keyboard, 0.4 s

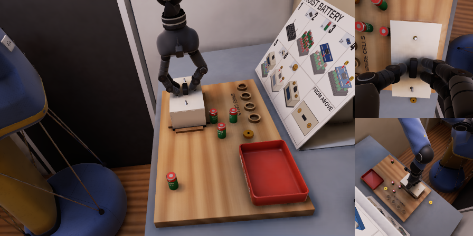R -37 393 616, 0 100 0, -100 0 -1, 27, tips 0 -25 177, 15 24 178, -15 24 178. Base. Camera 515, -9 64 76, 99 15 0

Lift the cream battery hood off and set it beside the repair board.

> x27 thumb 0 6 0 index 0 -4 0 middle 0 -6 0
